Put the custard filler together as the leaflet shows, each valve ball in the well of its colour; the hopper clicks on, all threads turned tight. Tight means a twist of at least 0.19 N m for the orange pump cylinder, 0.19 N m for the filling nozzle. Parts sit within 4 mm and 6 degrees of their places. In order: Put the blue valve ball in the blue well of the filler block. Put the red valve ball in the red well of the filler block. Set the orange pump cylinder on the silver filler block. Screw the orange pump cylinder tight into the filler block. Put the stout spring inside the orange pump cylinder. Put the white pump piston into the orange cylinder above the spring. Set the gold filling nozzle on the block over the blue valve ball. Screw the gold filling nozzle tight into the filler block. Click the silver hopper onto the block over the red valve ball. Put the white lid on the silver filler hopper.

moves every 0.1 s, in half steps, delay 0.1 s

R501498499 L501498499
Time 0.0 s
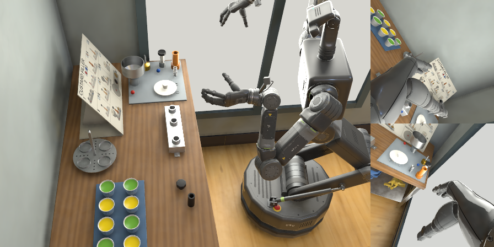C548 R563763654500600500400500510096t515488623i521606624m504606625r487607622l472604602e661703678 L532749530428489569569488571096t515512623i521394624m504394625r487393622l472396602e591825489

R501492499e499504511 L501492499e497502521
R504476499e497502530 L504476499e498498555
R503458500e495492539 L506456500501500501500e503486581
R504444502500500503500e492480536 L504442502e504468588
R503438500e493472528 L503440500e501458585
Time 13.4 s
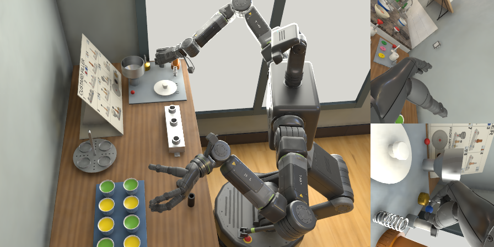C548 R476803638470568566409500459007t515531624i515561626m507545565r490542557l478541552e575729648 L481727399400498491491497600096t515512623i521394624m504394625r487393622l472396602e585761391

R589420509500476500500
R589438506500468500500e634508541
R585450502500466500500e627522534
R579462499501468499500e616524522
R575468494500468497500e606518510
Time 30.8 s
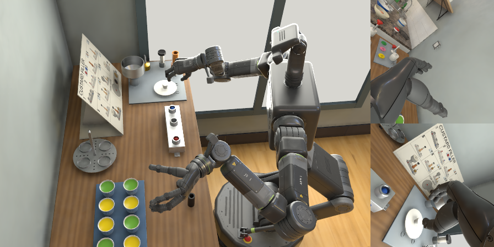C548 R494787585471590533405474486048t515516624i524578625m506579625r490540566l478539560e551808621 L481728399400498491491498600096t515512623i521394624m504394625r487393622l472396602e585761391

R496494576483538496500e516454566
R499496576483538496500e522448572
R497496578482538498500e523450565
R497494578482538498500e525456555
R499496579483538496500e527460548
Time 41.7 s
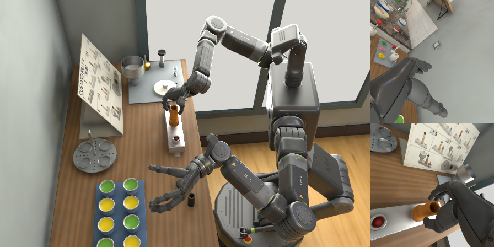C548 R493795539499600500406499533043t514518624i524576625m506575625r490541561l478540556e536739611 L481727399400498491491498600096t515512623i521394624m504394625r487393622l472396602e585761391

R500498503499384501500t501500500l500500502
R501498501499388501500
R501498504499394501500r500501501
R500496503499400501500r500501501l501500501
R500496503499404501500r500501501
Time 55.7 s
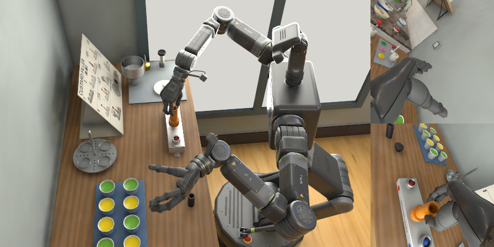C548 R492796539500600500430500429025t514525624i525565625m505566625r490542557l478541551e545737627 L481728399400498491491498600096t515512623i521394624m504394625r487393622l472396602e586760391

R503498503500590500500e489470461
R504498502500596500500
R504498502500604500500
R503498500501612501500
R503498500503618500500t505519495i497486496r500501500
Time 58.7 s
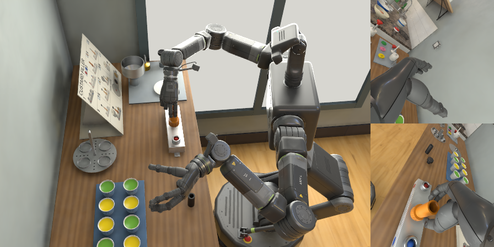C548 R492796540500600501512501401043t515518624i524576625m506575625r490540566l479539559e536762620 L481727399400498491491498600096t515512623i521394624m504394625r487393622l472396602e585761391

R503498500499382501500t500501500i500499500m500498500e455494396
R503498500499382501500t500505500i500495500m500495500
R501498501501386501500m500495500e470470379
R503496500501418501500i500495500m500495500
R501496501501460501500t500504500i500495500m500495500e493474453
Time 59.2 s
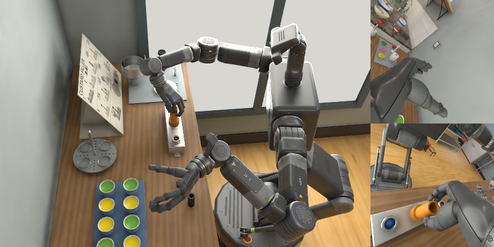C548 R492796539501600499584499445034t515522624i524572625m506571625r490540566l479539559e529760599 L481728399400498491491497600096t515512623i521394624m504394625r487393622l472396602e585761391

R501498504501488501500t500504500m500495500
Rt500499500i500495500m500495500
R503498503i500495500m500499500
R503498503503504500500t501506499i499498500m500496499
R503498503501536501500t502516497i499494498m500493497r500500498l500500498
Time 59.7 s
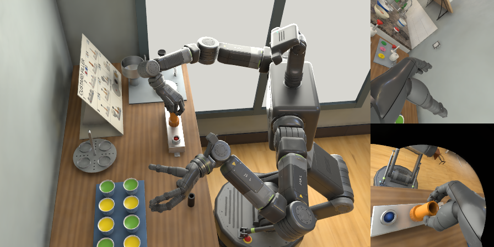C548 R492796539500600500589500454029t515522624i524567626m506567626r490540566l479539559e528757594 L481727399400498491491498600096t515512623i521394624m504394625r487393622l472396602e585761391

R500500503501578501500t502520495i499493497m500491496r500500497l501500497
R501500504499608501500t502516496i499493498m500492497
R503498503500618500500t502517496i499492498m499491497r500500497l501501497
R503498503500618500500t502518495i498490498m499490496r500500497e545488604
R503498503499618501500t503519494i498490497m499489495l500500498
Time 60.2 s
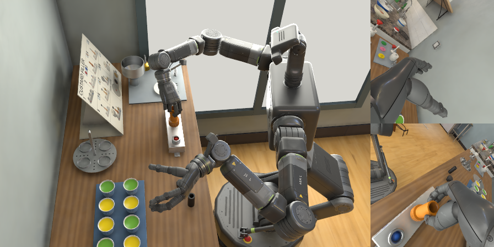C548 R492796540500600501527501404026t514526624i524567625m506566625r491540561l479540555e535758617 L481727399400498491491498600096t515512623i521394624m504394625r487393622l472396602e585761391

R504498502499612501500r500500497l500500498
R504498502497606500500m500489496l500500498e540450553
R501498501497598500500
R501496501499594501500r499501498l500501498
R504496502500590503500
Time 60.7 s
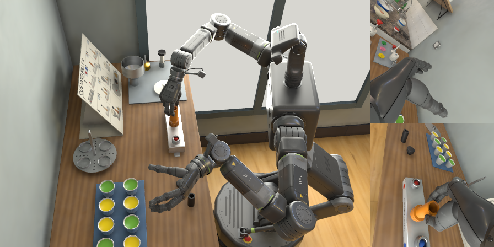C548 R492796540501600500443500418026t514526624i524567625m506566625r491540558l479540553e543746628 L481728399400498491491498600096t515512623i521394624m504394625r487393622l472396602e585761391

R503498500501592501500e504430472
R503498500500594500500t503519495r500501499l500501499
R503498500500596500500e488442441
R503498500500606500500
R503498500500614500500r500502499e474454402
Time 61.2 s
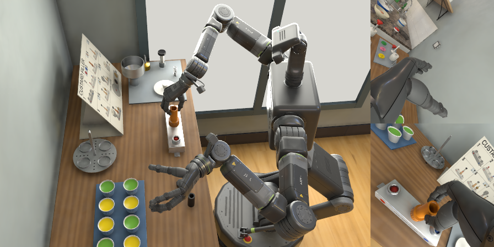C548 R492796540500600500401500485026t514526624i524567625m506566625r490541557l478542551e542733618 L481728399400498491491498600096t515512623i521394624m504394625r487393622l472396602e586761391

R503498500500618500500
R503498500501618501500
R503498500503618500500e473492389
R503498500501600499500t502512498i499494499m500494498
R503498500501560499500t501502500i500499500m500499500
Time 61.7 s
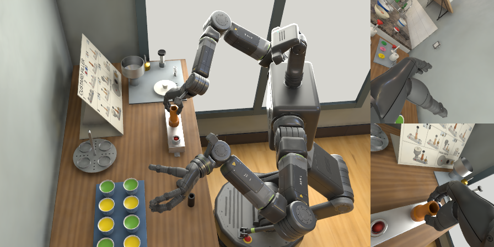C548 R492796540499600500431500572026t513525624i524567625m506566625r490543556l478542551e536728594 L481727399400498491491497600096t515512623i521394624m504394625r487393622l472396602e585761391

Rt500499500i500501500m500501500
R504498502t501499500i500502500m500501500
Rt501498500i500502500m500501500
Rt501498500i500502500m500502500
Rt501494500i500507500m500508500r500498502l500499502
Rt501495500m500508499r500499504l500499503
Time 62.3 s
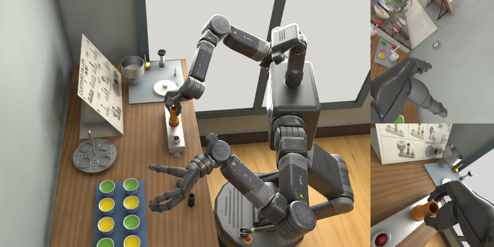C548 R492796539500600500438500579032t514522624i524570625m506569626r490543556l478542551e536729591 L481728399400498491491498600096t515512623i521394624m504394625r487393622l472396602e586761391

Ri500504500m500506499r500498507l501498506
R503498503500492500500i500501500m500502500
R501498501500456500500r500500504l500500503
R501498501500416500500r500500502l500500502e517492570
R503498503500390500500r500500502l500500502
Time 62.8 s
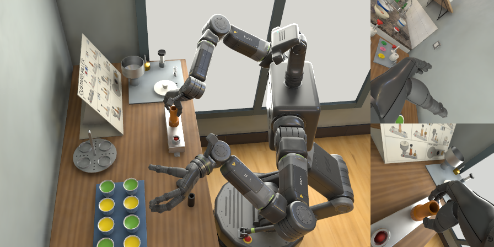C548 R492796539500600500425500566043t514518624i524575625m506576625r490541563l479540557e537728598 L481728399400498491491497600096t515512623i521394624m504394625r487393622l472396602e585761391

R504496504499384501500l501499502e528510604
R504496502497382500500r500500502l500500501
R504498502499384499500r500499501l500500501
R501498501500392500500e526532576
R500498503499402501500e522526558
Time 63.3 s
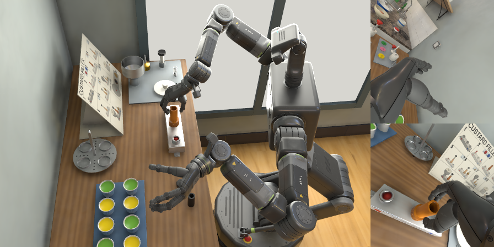C548 R493796540501600500401501484043t514518624i524575625m506576625r490541566l479539559e542733618 L481727399400498491491498600096t515512623i521394624m504394625r487393622l472396602e585761391

R501496501499408501500
R501498501497412500500
R499498501497412500500e488574519
R499498501499408501500e476602506
R501500504500404500500
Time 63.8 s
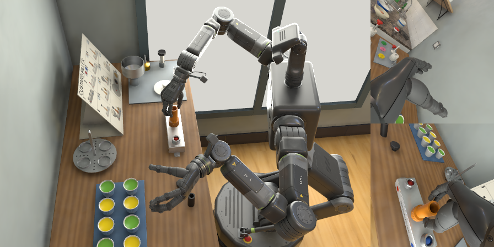C548 R493796539500600500442500419043t514518624i524575625m506576625r490540566l478539560e544744628 L481728399400498491491498600096t515512623i521394624m504394625r487393622l472396602e586761391

R501500504500396500500
R501496501500388500500
R503498500499384501500
R503498500499382501500e455512398
R501500501501384501500t501505500i500495500m500495500
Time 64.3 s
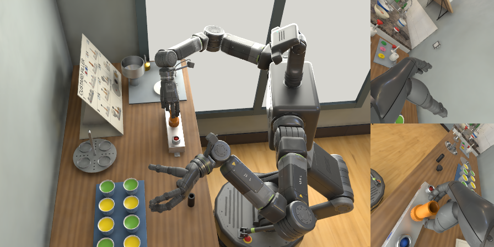C548 R492796540500600500536499407043t514518624i524575625m506576625r490540566l478539560e533761612 L481728399400498491491498600096t515512623i521394624m504394625r487393622l472396602e585761391

R500498500501384501500
R503498500501406501500i500495500m500495500
R503496500501446501500t500504500i500495500m500495500
Rt500500501i500495500m500495500
R503498506501496501500t500498500i500495500m500495500
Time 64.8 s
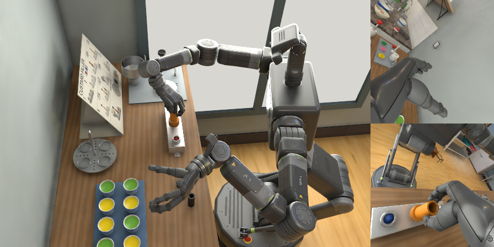C548 R492796539500600499588499453033t515522624i524570625m506571626r490540566l478540560e528760594 L481728398400498491491497600096t515512623i521394624m504394625r487393622l472396602e585761391

Rt500498500i499500500m500495500
Rt500502500i500499500m500499500
R501498501501526501500t501514497i499494498m500495497r500500499l500500499e503494524
R501498501501570501500t502525493i499488496m500490495r500500497l500500497
R501498504500606500500t502528491i498486496m500487494l501500497e525506609
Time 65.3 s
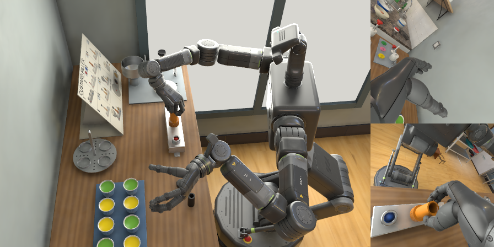C548 R492796539499600500584501445028t515524624i524567625m506566625r490540565l478540559e529759599 L481728399400498491491497600096t515512623i521394624m504394625r487393622l472396602e585761391

R503498503497618500500t503529490i498485495m499486494r500500497
R503498503497622500500r500500497l501501498e544492611
R503498503499622501500t505528491l501500498
R501496501499616501500r500500497l500500498e546456575
R503496500499606501500r500500497l500500498
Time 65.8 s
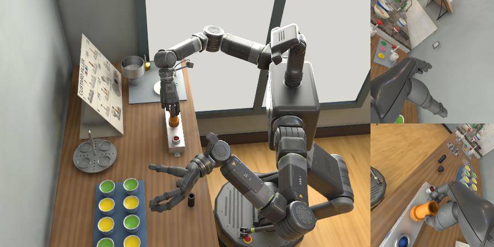C548 R492796540500600501500501400025t513526624i524566625m505566625r491540561l479540555e539756624 L481727399400498491491498600096t515512623i521394624m504394625r487393622l472396602e585761391

R504496502497598500500e534436534
R504498502499592501500r500501498l500501498
R504498502499590501500
R503496500499590501500e510426478
R504498502500594500500t506528491r499501499l500501498
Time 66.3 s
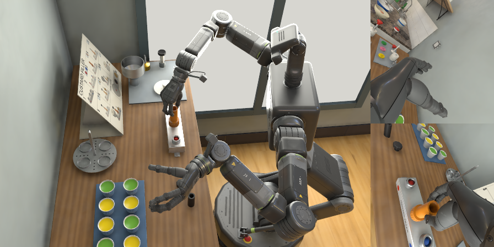C548 R492796540500600500433500425025t514526624i524566625m505566625r491540558l479541553e544744628 L481728399400498491491498600096t515512623i521394624m504394625r487393622l472396602e585761391

R503498500500596500500
R503498500501600501500
R503496500501600501500t505528490r500501499e476458417
R503498500501600501500
R503496500501598501500
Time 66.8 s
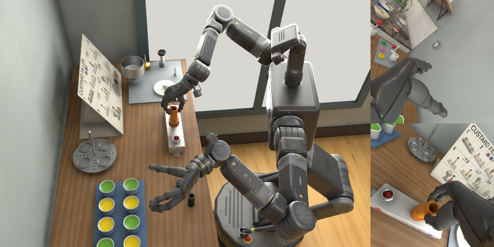C548 R492797540500600500400501506025t515526624i524566625m505566625r490542557l478542551e540730611 L481727399400498491491498600096t515512623i521394624m504394625r487393622l472396602e585761391

R503496500501590501500e478486412
R503496500500584500500
R503496500500574500500
R503496500501566499500
R501496501503544500500e492500456
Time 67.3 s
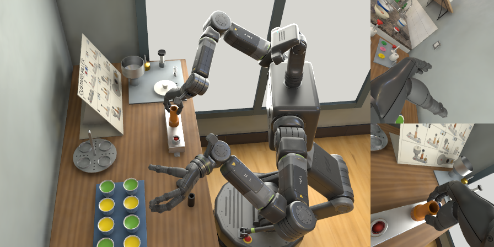C548 R492797539500600499428500569025t512526624i525566625m505566625r490542556l478542551e536729594 L481728399400498491491498600096t515512623i521394624m504394625r487393622l472396602e585761391

Rt510527491r500501499
R504496502500506500500
Rt513528490i496486495
hold
hold
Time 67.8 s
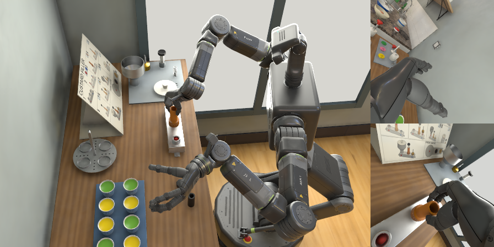C548 R492797539500600500438500579025t512526624i524565625m505566625r490543556l478542551e536729591 L481728399400498491491498600096t515512623i521394624m504394625r487393622l472396602e586761391

hold
R504496502500502500500t507519495i498490497m501490497
R503496503500504500500t501504499i500498499m500498499
Rt499499500i500501500m500501500
Rt500499500i500501500m499501500
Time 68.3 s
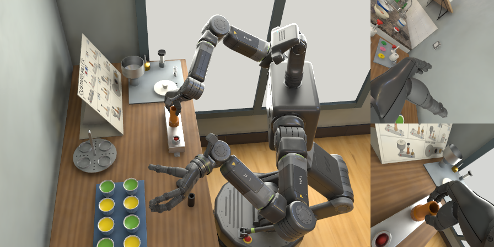C548 R492796539500600500439500579027t512525624i524567625m505568625r490543556l478542551e536729591 L481728399400498491491498600096t515512623i521394624m504394625r487393622l472396602e586761391

Rt500499500i500502500m500502500
R503498500500498500500t500498500i500502500m500502500
R503498500500486500500t501493500i500507500m500507500r500499502l500499501
R504498502500450500500t502493500i499508500m501506500r500498506l500498505
R503498503499416501500t503495500i499506500r500499504l500499504e516496572
R504498504499398501500m501502500r500499503l501498504
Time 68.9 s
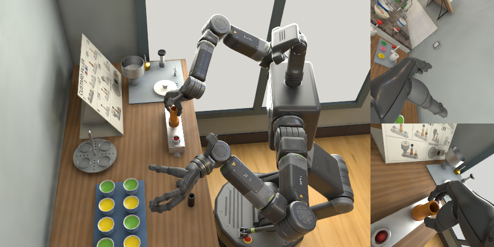C548 R492796539500600500430500571040t513519624i524574625m505574625r490542558l478541552e536729594 L481728399400498491491497600096t515512623i521394624m504394625r487393622l472396602e586761391

R504498504499394501500t502506500i500496500m501496500r500499506l501499505e525510593
R503498503500394500500t501506500
R501498501500406500500m500495500
R500498500499440501500t500504500i500496500m500495500
R499498501499476501500t500503500m500495500
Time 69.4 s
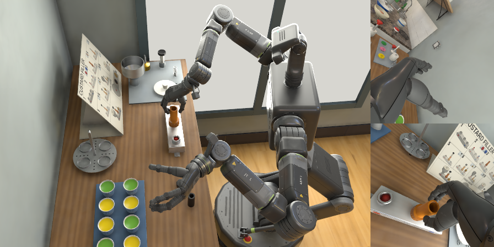C548 R493796540500600500401500487033t515523624i524572625m506571625r490540566l479539559e542733618 L481727399400498491491498600096t515512623i521394624m504394625r487393622l472396602e585761391

Rt500503500i500496500m500495500
R503498500500500500500t500498500i500496500m500501500
Re502492496
R503498503500510500500i500499500
R503498503500540500500t500509498i499498499m500494498r500500499
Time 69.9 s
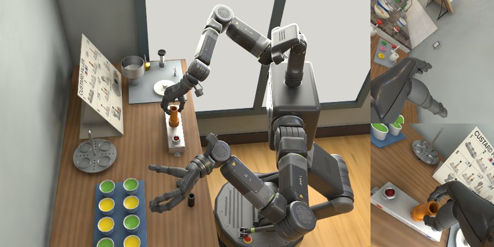C548 R492796539500600500402500482031t515522624i524568625m506570626r490540566l479539559e542733618 L481728399400498491491498600096t515512623i521394624m504394625r487393622l472396602e585761391

R503498503500566500500t501521495i499492498m499488496r500500497l500500498
R501498501500570500500t502528492i498487497m499485495l501500497e482478435
R501496501500558500500t504520494i499490497m499488496r500500497
R503496503500534500500t507523493i498490497m500487495r500500497l501501497
Rt511525492i498489496m499485494r500500497
